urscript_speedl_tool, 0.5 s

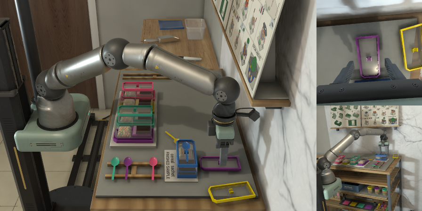R 192 737 895, 2 100 0, 0 0 -100, 73. Base. Camera 799, 0 53 85, 100 0 0

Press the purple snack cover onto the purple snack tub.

speedl(in_tool([-0.002, -0.002, 0.059, 0.00, -0.04, 0.00]), a=5)
rq_move(86)
set_base([0.000, 0.000, 0.000])
